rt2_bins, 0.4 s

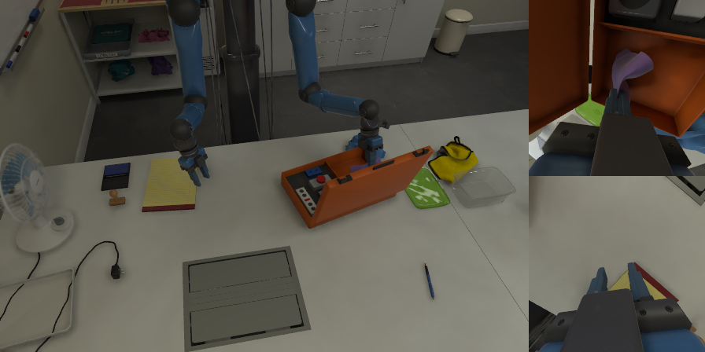R 487 -235 150, 18 19 -97, 71 -71 0, 39. L 510 431 143, 34 11 -93, -91 -22 -36, 3. Base. Camera 1445 -150 1182, -67 11 -74, 17 99 0

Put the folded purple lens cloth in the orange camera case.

0 128 128 128 128 128 128 148 104 122 108 123 136 129 250 128 128 128
